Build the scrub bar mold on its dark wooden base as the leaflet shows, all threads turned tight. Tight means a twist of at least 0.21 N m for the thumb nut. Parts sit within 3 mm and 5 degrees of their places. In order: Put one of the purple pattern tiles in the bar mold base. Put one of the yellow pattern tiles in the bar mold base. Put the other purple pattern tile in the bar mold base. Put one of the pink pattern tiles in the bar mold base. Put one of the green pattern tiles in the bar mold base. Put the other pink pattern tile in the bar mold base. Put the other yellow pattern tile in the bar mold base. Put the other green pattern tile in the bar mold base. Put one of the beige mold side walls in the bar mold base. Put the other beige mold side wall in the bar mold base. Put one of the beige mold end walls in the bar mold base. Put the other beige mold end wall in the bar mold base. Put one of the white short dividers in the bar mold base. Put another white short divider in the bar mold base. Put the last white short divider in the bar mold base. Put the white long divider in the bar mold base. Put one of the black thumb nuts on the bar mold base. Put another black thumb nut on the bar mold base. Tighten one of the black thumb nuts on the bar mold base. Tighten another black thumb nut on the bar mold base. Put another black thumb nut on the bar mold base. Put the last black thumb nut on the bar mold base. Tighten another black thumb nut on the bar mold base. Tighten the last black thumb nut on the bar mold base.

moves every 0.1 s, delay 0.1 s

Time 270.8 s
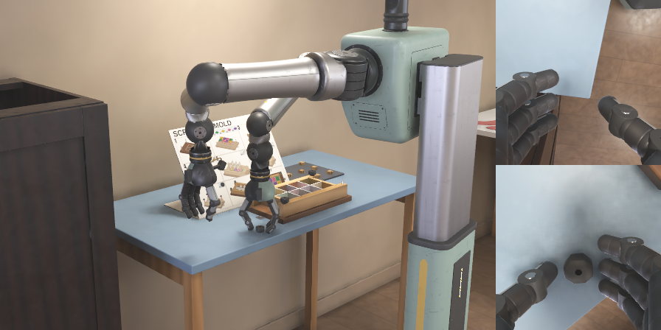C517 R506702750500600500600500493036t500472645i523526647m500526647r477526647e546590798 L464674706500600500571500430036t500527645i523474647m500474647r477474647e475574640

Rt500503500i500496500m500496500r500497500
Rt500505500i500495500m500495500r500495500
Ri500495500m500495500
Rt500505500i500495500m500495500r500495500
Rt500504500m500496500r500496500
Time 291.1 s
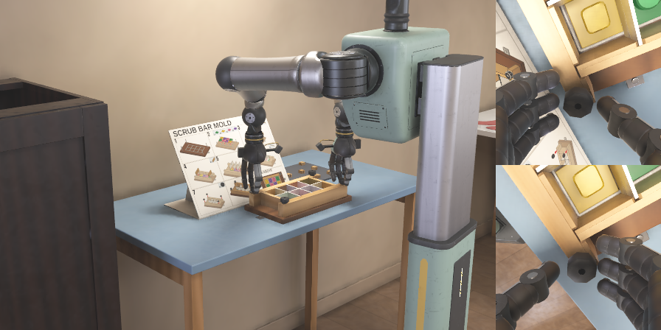C517 R578686817501600501474500596034t500474645i523524646m500525647r477524646e626576856 L501686798500600500524500403034t500526645i523475646m500475647r477475646e488583733

hold
Rt500501500m500499500 Lt500499500m500501500
R500499498500501500500t500504500i500497500m500496500r500497500 L500500498500501500500t500495500i500504500m500505500r500504500
R500499498500503500500t500505500i500496500m500495500r500496500 L501500498500503500500
R500499499500504500500m500495500 L501499498500504500500t500495500i500504500m500505500r500504500
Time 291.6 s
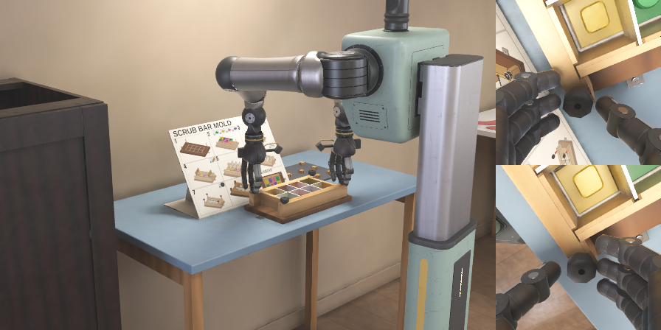C517 R578686816501600500476500597029t500476645i523522646m500523647r477522646e626576856 L501686798500600500522500402027t500523645i523477646m500478647r477478646e488583733

R500499499500504500500t500505500i500496500m500501500r500496500 L500498499500503500500t500495500i500504500m500505500r500504500
R501499498500503500500t500504500i500496500m500501499r500496500 L500499498500503500500i500504500m500501500r500504500
R501499498500503500500i500496500r500496500 L500499498500504500500t500499500i500504500
R500499498501504500500t500505499i500499500m500495500r500499500 L500499498500504500500t500491497i500503499m500506498r500503499
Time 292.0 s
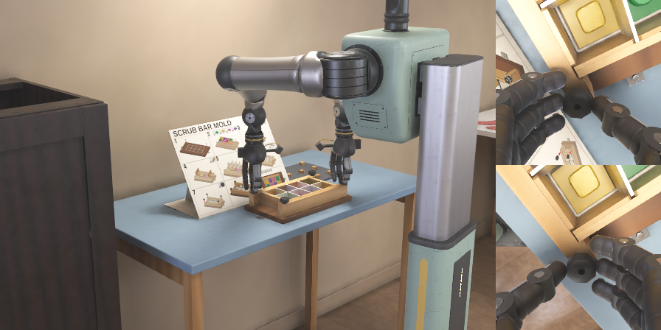C517 R578686817501600500480500598025t500481645i523519646m500524646r477518646e626576856 L501686798500600500518500402024t500520645i523481646m500479647r477482646e488583733

R500499499501505500500t500514495i500494498m500489498r500494498 L500499499501505500500t500482492i500507497m500513496r500507497
R500499499500521500500t500522490i500490496m500484496r500490496 L500499499501520500500t500478490i500509497m500515495r500509497
R499500499500543500500t500519491i500492497m500486496r500492497e500501501 L499499499500541500500t500482492i500506498r500506498
R499500500500555500500t500516493m500485496 L499499500500552500500t500484493m500516495
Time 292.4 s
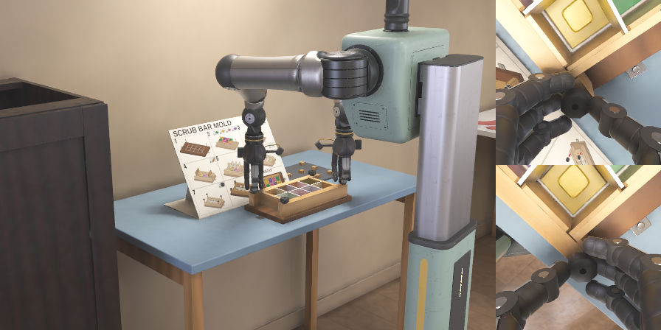C517 R578686816502600500514500599020t500485644i523510643m500523647r477510643e626577856 L501686798500600500485500401020t500516644i523490643m500478647r477490643e488580734

R499499501500558500500t500512495i500500501m500487497r500500501 L499499501501555500500t500487495i500499500m500514496r500500501
R500499501500558500500t500509497i500502502m500488497r500502502 L500499501501555500500t500490496i500498501m500513497r500498501
R501500501500557501500t500507498i500504502m500489498r500503502e505503500 L500499501500555500500t500491497i500497501m500512497e507485509
R501500501500557501500t500505498i500504501m500490498r500504501 L501499500500555500500t500492497i500497501m500511497r500497500
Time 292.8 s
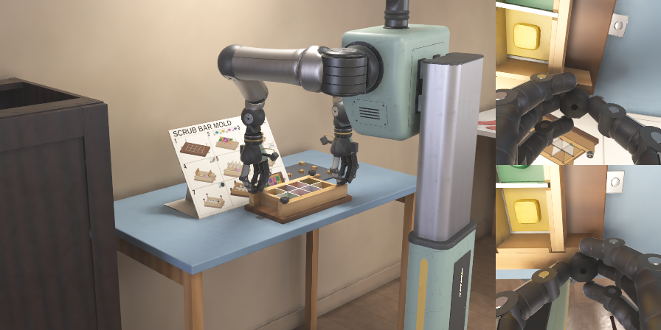C517 R577686817501600499584499555021t500484644i523511645m500523647r477511645e627578856 L500686798500600500418500443021t500516644i523488644m500478647r477489644e490574736

R502499500499558500500t500503499i500504501m500492498r500504501 L501499500500556500500t500493498r500498501
R502500500499557500500t500502499i500503501m500493498r500504501 L501499500500555499500t500494498i500498501m500512497r500498501e506492506
R502500500500557500500 L501499500500555499500e504500504
R501499499500557500500t500505498 L501500500501555500500e503502503
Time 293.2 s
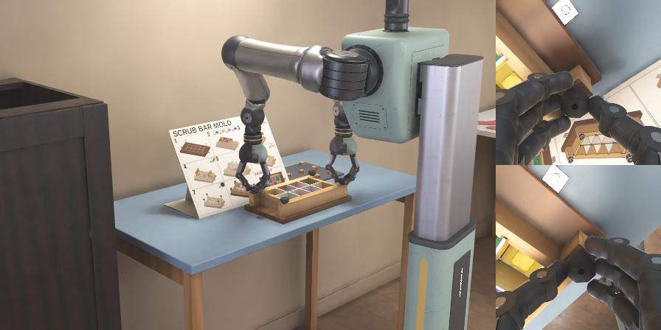C517 R577686817500600498598500483021t500482645i523515646m500521647r477515646e630580856 L500686799501600500401500512021t500517644i523486645m500479647r477487645e492570738

R501499499500557500500t500507498m500493499r500499500 L501500499501555500500m500511497r500499500e503501503
R501500499500558500500t500509497i500499499m500493498 L502499499500555500500t500494498i500499500m500510497e501501502
R502500499500558500500 L502500499500555500500e501501502
R502500498500558500500i500499500m500492498 L501500499501555500500t500494498e502501502
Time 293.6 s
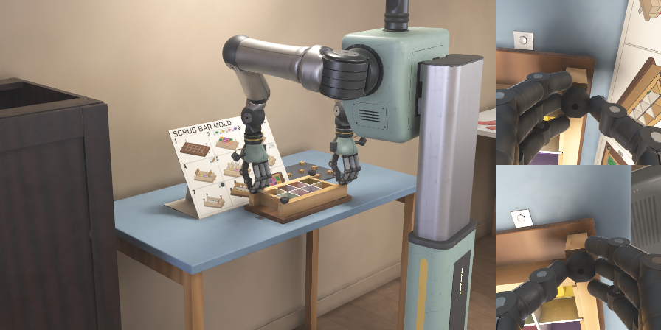C517 R578686818499600499551500414021t500482645i523514645m500521647r477515646e631581856 L501686799500600500441500581021t500518645i523485645m500479647r477486645e492570738

R502499498500557500500t500507498 L501499498501555500500m500511497e501501501
R502499497500557500500 L501499498500554500500t500493498e503502503
R502500497500558500500 L501500498500554500500i500501500r500501500e503502503
R501500497500558501500t500506498i500501500m500493498 L501500498501555499500e500503500
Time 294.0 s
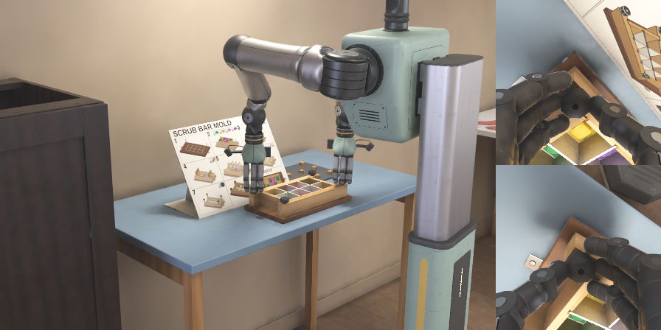C517 R578686818499600500459500409021t500482645i523514646m500521647r477514646e632583856 L501686799500600500527500596021t500518645i523485645m500479647r477486645e493569739

R501499497500558501500t500505498r500501500 L501499498501556499500e500502500
R501499497500557500500m500494498 L501500497500555500500e503501503
R500500497499557500500t500504498 L501500497500555500500t500494498i500499500m500509497r500499500e503501503
R500500497499557500500t500505498m500493498 L500500497501555500500
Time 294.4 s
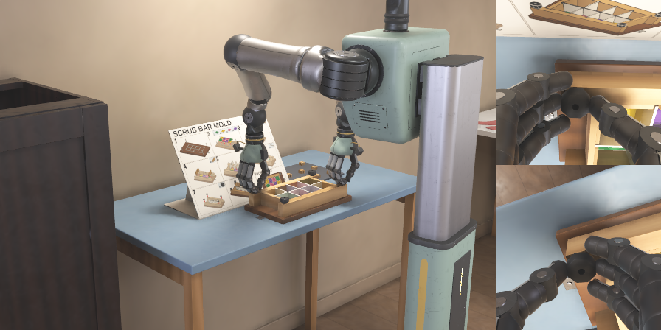C517 R578686817500600501404500471021t500482645i523515646m500521647r477515646e632584856 L502686799500600499589500545021t500518645i523486645m500479647r477486645e493569739

R500499497500558500500t500507498i500499500m500492498r500499500e496501500 L500500497501554499500t500495498
R500499497500558500500t500509497i500498499m500491497r500498499 L500499498500536500500t500494498m500510497
R499500497500556500500t500509497m500490497 L500500498500515500500t500493497m500511497
R499499498500539500500i500499500 Lt500492497i500501500r500501500
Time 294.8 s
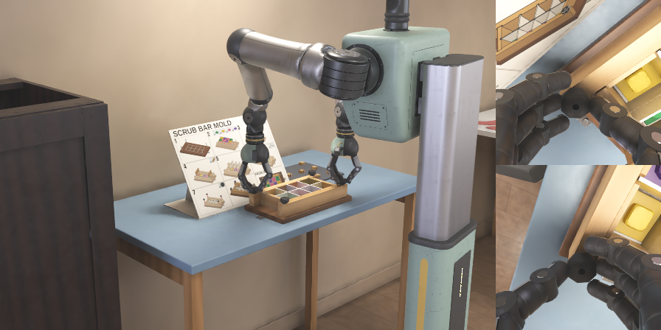C517 R579686817501600501415500553021t500483644i523514645m500522647r477514645e631585856 L502686799500600500600500493021t500518645i523485645m500479647r477486645e495565740

Rt500507497 Lm500512497
R499499499501503500500t500507498 Lt500491497r500502500
Rt500506498 Li500501500r500501500
Rm500491498r500500501 Lt500492497
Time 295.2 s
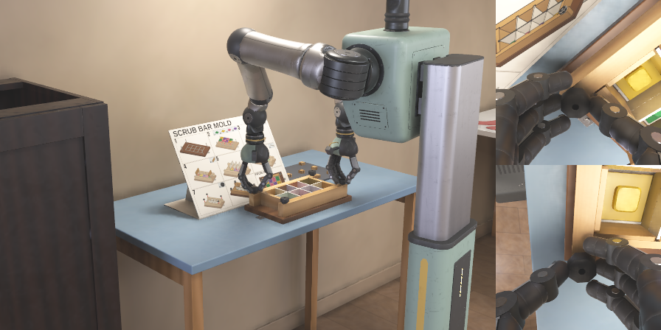C517 R578686817501600501424500565021t500483645i523513645m500522647r477513645e631586856 L502686799500600500600500493021t500518644i523486645m500479647r477487645e495565740

Rt500505498i500501500m500492498 Lt500493498m500510497
R500499499500499500500t500502499i500501500m500497499r500501500 L500500498500499500500t500497499m500504499
R500500499500497500500t500500499i500501500m500501500r500500499 L500500498500497500500t500501500i500499500m500499500
R500500498500497500500t500499500r500501499 L500500499500496500500r500499500
R500499498500495500500i500501500m500501500 L499500499500495500500t500501500i500498500r500498500
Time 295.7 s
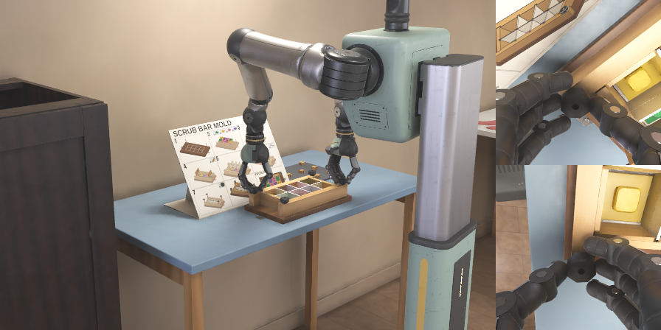C517 R578686817501600501422500563023t500481644i523514645m500523647r477514645e631586856 L502686799500600500600500496023t500519645i523486645m500478647r477487645e495566740

R500499499500478500500t500499500m500501500r500502500e500496501 L500499499500480500500t500501500i500498500m500499500
R501499500500457500500t500498500i500503500m500503500r500503500 L500499499500459500500t500502500i500497500m500498500r500497500
R501499500500446500500t500493500i500508501m500506500r500507501 L500499500500447500500t500507500i500493501m500494500r500492501
R500499499500443500500t500492500i500508501r500508502e501495501 L500499500500445501500t500508500i500493501m500495499r500491501
